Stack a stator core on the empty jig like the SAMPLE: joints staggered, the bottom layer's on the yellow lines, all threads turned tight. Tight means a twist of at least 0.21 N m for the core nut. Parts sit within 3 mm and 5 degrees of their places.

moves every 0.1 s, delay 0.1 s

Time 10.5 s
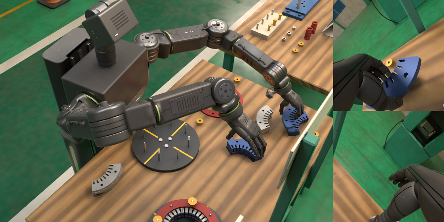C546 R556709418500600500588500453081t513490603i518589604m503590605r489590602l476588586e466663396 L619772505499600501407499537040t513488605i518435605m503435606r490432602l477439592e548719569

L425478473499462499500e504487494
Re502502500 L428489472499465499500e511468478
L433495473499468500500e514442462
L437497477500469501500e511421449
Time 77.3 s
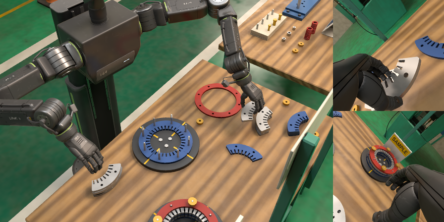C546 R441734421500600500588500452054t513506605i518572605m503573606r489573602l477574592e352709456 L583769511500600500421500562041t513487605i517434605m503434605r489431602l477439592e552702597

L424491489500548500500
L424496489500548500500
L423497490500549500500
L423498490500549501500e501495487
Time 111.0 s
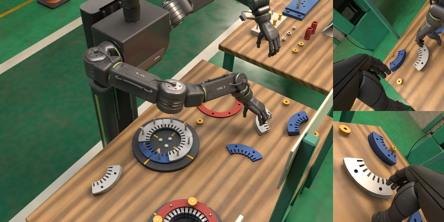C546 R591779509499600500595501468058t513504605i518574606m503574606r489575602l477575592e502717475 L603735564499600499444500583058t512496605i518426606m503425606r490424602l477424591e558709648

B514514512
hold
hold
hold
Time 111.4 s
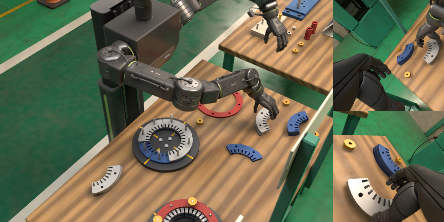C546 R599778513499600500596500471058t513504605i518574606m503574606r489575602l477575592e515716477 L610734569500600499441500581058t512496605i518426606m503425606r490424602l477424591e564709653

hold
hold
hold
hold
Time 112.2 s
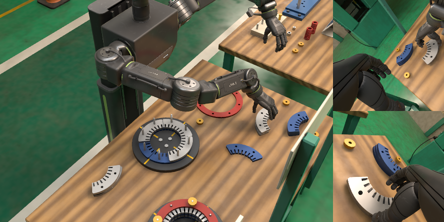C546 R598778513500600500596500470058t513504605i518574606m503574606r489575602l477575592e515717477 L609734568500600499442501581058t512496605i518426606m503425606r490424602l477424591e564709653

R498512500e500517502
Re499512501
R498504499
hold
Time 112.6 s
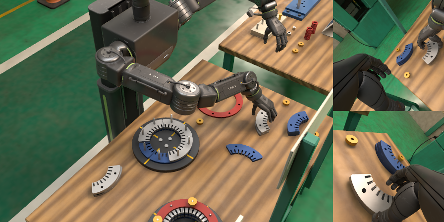C546 R598782513500600500596501470058t513504605i518574606m503574606r489575602l477575592e515721477 L609734568500600499442500581058t512496605i518426606m503425606r490424602l477424591e564709653

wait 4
R498499501
hold
hold
hold
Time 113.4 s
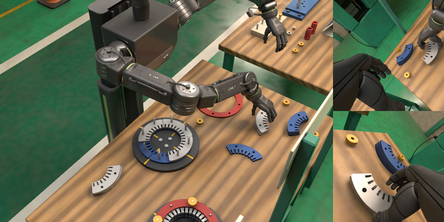C546 R598782513500600500596500470058t513504605i518574606m503574606r489575602l477575592e514722477 L609734568500600499442501581058t512496605i518426606m503425606r490424602l477424591e564709653

R499501500500498499500
R500505500500496499500e498511500
R500510500e497519501
R499515500e497524503
R498515500500499500500e498522504
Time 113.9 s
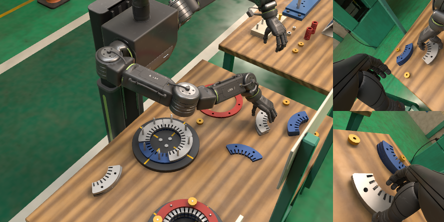C546 R599783514500600500596500473058t513504605i518574606m503574606r489575602l477575592e514724477 L609734569500600499442501581058t512496605i518426606m503425606r490424602l477424591e564709653

R498512500e498518504
hold
hold
hold
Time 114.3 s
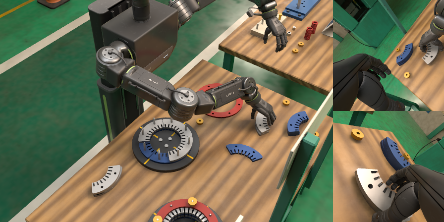C546 R599788514500600500597500474058t513504605i518574606m503574606r489575602l477575592e513730478 L609734569500600499442501581058t512496605i518426606m503425606r490424602l477424591e564709653

hold
Rt500501500i500499500m500497500r500497500l500498500
Rt500503500i500496500m500495500r500495500l500495500
Rm500495500l499496500
Rt500504500i500496500m500495500r500495500l499500499
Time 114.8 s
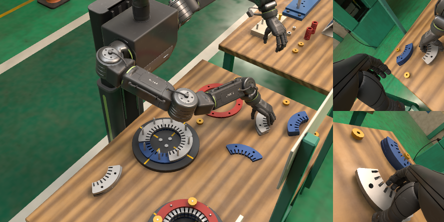C546 R599788514500600500597500474055t513505605i518573606m503572606r489572602l478571593e513731478 L609734569500600499442501581058t512496605i518426606m503425606r490424602l477424591e564709653

Ri500496500m500494500r500501500l499502498
Rt500504500i500496500m500494500
Ri500495500m500499500r500502500l500506498
Rt500499500i500495500
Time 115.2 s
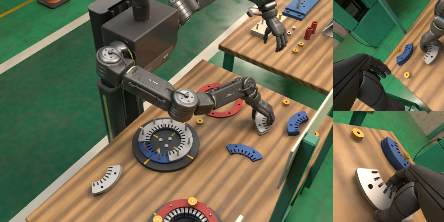C546 R599788514500600500597500474045t513509605i518568606m503566606r489571602l477569592e513731478 L609734568500600499442500581058t512496605i518426606m503425606r490424602l477424591e564709653

Ri500495500l500504500
Rt500509499i500496499m501496499r500499500l500499500
Rt501521497i500492498m501493498r500498500
Rt502529493i500488497m500491497r500496500l500498500
R498498499t502527494i499487498m500492498l500498500
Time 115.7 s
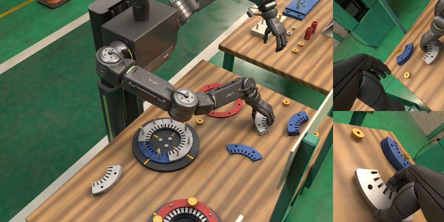C546 R599788514500600500597500474042t513510605i518565605m504565605r489571602l477573592e513731478 L609734568500600499442501581058t512496605i518426606m503425606r490424602l477424591e564709653

R492492497500498500500t502527494i499484497m500489498r500496499
R484483493500495500500l500498500
R468468486500490500500t501526494
R452454480500486500500
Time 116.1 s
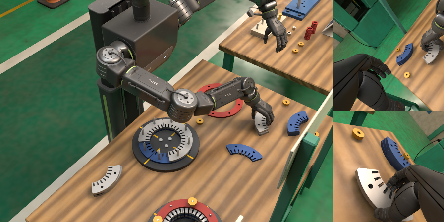C546 R597787513500600500597500476041t514512605i517565605m503565606r489568602l477571592e512730476 L609734569500600499442500581058t512496605i518426606m503425606r490424602l477424591e564709653

R437446474500482500500t500527493r500498500l500498500e455469438
R428446471500479500500e444468437
R423457469500477500500e435473441
R422471468500476501500e427482447
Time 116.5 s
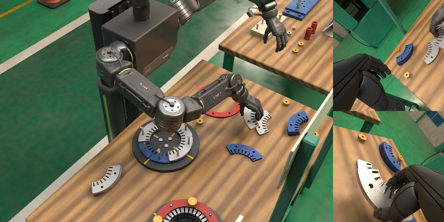C546 R580772506501600500600499493041t514512605i517565605m503565606r489568602l477569592e499722457 L609734568500600499442501581058t512496605i518426606m503425606r490424602l477424591e564709653

R421484468500476501500l500498500e422488455
R421492468500476501500e418493463
R421496468500476501500e415494471
R422498468500476501500e413493479
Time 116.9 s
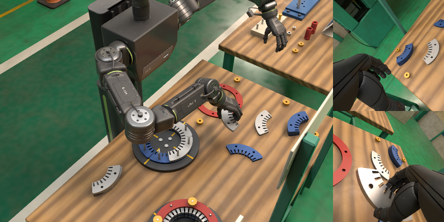C546 R555765496501600499598499520041t514512604i517565605m503565606r489568602l477567592e475717442 L609734568500600499442501581058t512496605i518426606m503425606r490424602l477424591e564709653

R422499468501476501500i501484497m500489497l500498500e411494488
R422499468501476501500e409493496
R422498468501476501500
R422498468500476500500
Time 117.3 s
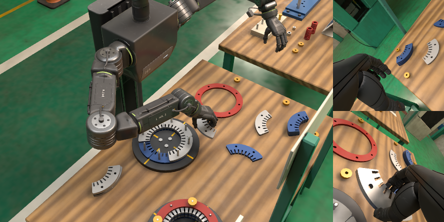C546 R531765485500600500589500545041t514512604i518565605m503565606r489568602l477565592e446715436 L609734568500600499442501581058t512496605i518426606m503425606r490424602l477424591e564709653

R422498468500476500500l500498500
R423499469500476500500
R427500471500478501500
R433501474501479501500
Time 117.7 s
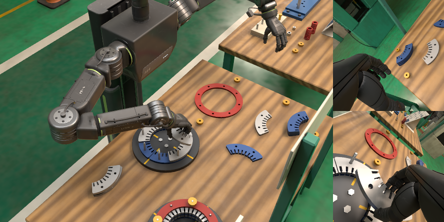C546 R506765475501600499575500567041t513511604i518565605m503565606r489568602l477564592e418714442 L609734568500600499442501581058t512496605i518426606m503425606r490424602l477424591e564709653

R448505479501484501500t500527494l500498500
R463509485501488501500
R479509492
R489505496
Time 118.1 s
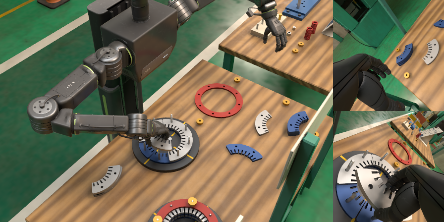C546 R488767468501600500560499580041t513511605i518564605m503565606r489568602l477562592e403713450 L609734568500600499442501581058t512496605i518426606m503425606r490424602l477424591e564709653

hold
hold
hold
hold
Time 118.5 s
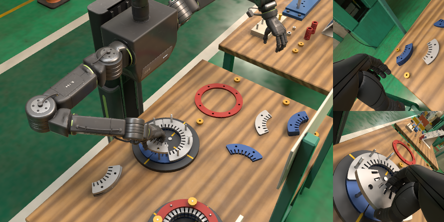C546 R485768466500600501558500581041t513511605i518564605m503564606r489568602l477561592e401713451 L609734568500600499442500581058t512496605i518426606m503425606r490424602l477424591e564709653

hold
hold
R500499501
hold
hold
R500498501
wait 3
R500499501
R500500502499500499500
R500500503
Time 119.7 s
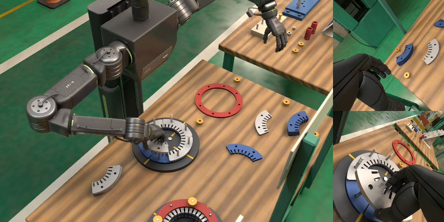C546 R485768467500600500558500581041t513511605i518564605m503564606r489568602l477561592e402713451 L609734568500600499442500581058t512496605i518426606m503425606r490424602l477424591e564709653

R500500504
R500501504
R500503503
R500504501
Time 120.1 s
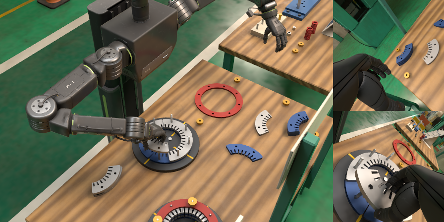C546 R486769467501600500558500581041t513511605i518564605m503564606r489568602l477561592e402713451 L609734568500600499442500581058t512496605i518426606m503425606r490424602l477424591e564709653

R500505501
R499506501
R499506501
R499506501
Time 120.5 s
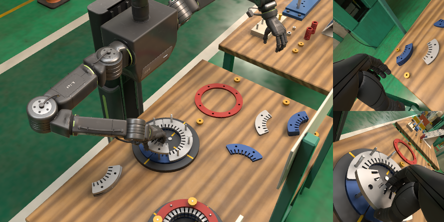C546 R486771468500600500558500581041t513511605i518564605m503564606r489568602l477561592e402713451 L609734568500600500442500581058t512496605i518426606m503425606r490424602l477424591e564709653

R499506500t502528493i499485497m501489496l500499500
R499506500
R500506501
R500506501
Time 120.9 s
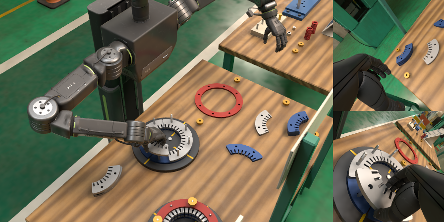C546 R486774467500600500558500581041t513511605i517564605m504564606r489568602l477561592e402714451 L609734568500600499442500581058t512496605i518426606m503425606r490424602l477424591e564709653

R499506501
R499506501t501528493l500499500
R499506501
R499505501
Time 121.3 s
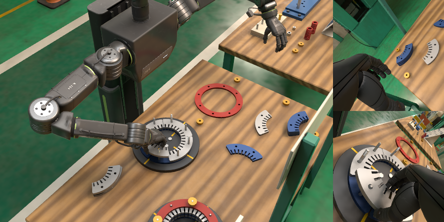C546 R486777468500600500558500581041t513511605i517564605m504564605r489568602l477560592e403714450 L609734568500600499442500581058t512496605i518426606m503425606r490424602l477424591e564709653

R499505500
R499506500l500498500
R499506500
R499506501
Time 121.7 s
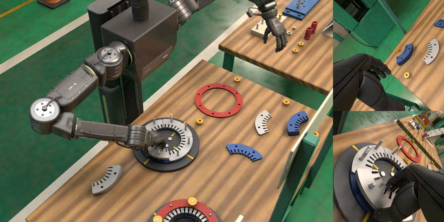C546 R486778467501600500558500581041t513511605i517564605m504564605r489568602l477559592e403714450 L609734568500600499442500581058t512496605i518426606m503425606r490424602l477424591e564709653

R500506501
R500506501l500501500
R500506501
R499506501
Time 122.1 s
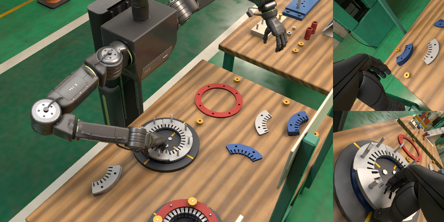C546 R486781467500600500558500581041t513511605i517564605m504564605r489568602l477558592e404715449 L609734568500600499442500581058t512496605i518426606m503425606r490424602l477424591e564709653

R499506501
R499504501
hold
hold
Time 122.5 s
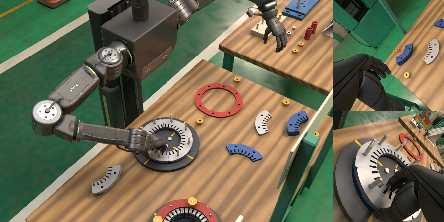C546 R486783468500600500558500581041t513511605i517564605m504564605r489568602l477559592e405715449 L609734568500600499442500581058t512496605i518426606m503425606r490424602l477424591e564709653

R499499500
hold
hold
R500500501t500521496i500489498m500492498 L502502493500499500500
Rt500507499i500496499m500497499r500499500 L507507483500497500500
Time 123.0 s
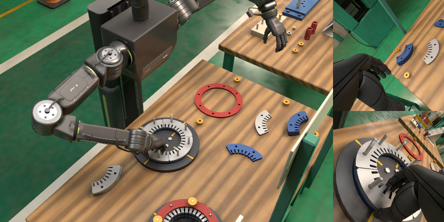C546 R486784467501600500558500581041t513511605i517564605m504564605r489568602l477559592e405715449 L609734568500600499442500581058t512496605i518426606m503425606r490424602l477424591e564709653

Rt500499500i500501500m500501500r500501500 L515521464500494500500
R499498500t500499500r500502500l500502500 L522536447500491500500
R499492500t500499500i500502500m500502500r500503500l500503500 L527550432500489500500
R499483500t500499500i500503500m500503500r500503500l500503500 L530558423500488499500
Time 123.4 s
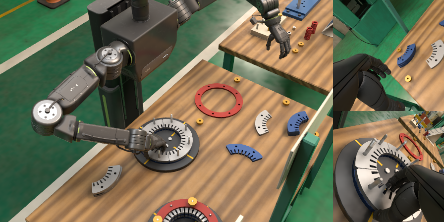C546 R486784468501600500558500581045t513508605i517566605m504565605r489568602l477559592e405715449 L613739559500600500437500578058t512496605i518426606m503425606r490424602l477424591e569703646

R499469500t500496500i500506500m500506500r500506500l500507500 L532562418499487499500m500501500
R499456500500501500500t500494500i500508500m500508500r500508500l501513500 L532564417499487499500
R501446496501504500500t499496500r500505500 L530564419499487499500
R502442491501509500500i500503500r500501500 L528562425499488499500
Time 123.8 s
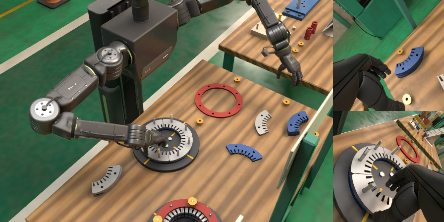C546 R486776467501600499558500581054t513505605i517572606m504572606r489575602l477569592e403714450 L624759534499600501427499568058t512496605i518426606m503425606r490424602l477424591e583697619

R506440480501518500500r500498500 L521552440498490498500
R509439470500528500500t500501500l499502500 L515539457498493498500
R513439461500536500500 L508523476
R515439457500541500500 L504510489499498499500
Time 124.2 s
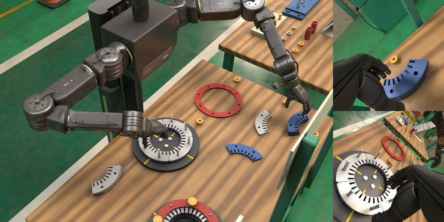C546 R488757462501600500571500571059t513503605i517575605m504575606r489575602l477575592e399712453 L632777513499600501419499559058t512496605i518426606m503426606r490424602l477424591e587705593

R516444453500544500500l500501500 L501503497
R517451452500545499500
R517466451500546499500
R518480451500545499500
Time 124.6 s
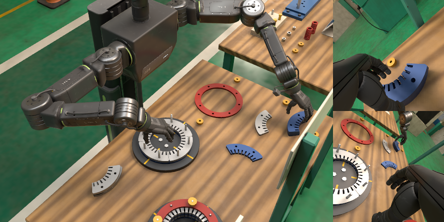C546 R492739447500600500595500532058t513504605i517575605m504575606r489575602l477576591e400711452 L633779510500600500418500558058t512496605i518426606m503426606r490424602l477424591e587707589

R517490454500543499500
R515496458500538499500
R511498468500530499500
R508499478499521500500
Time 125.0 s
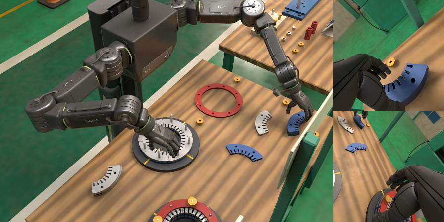C546 R498734432500600500599500484058t513504605i517575605m504575606r489575602l477577591e405710449 L633779510500600500418500558058t512496605i518426606m503426606r490424602l477424591e587707589

R505499488499513500500
hold
hold
hold
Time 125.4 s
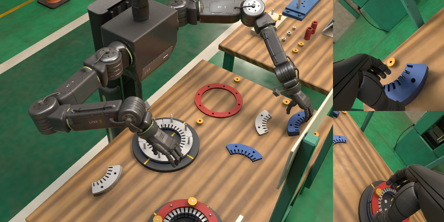C546 R500734426500600500594500466058t513504605i517575605m504575606r489575602l477577591e407710448 L633779510500600500418500558058t512496605i518426606m503426606r490424602l477424591e587707589

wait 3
L500500502
R499499502 L501500503
hold
hold
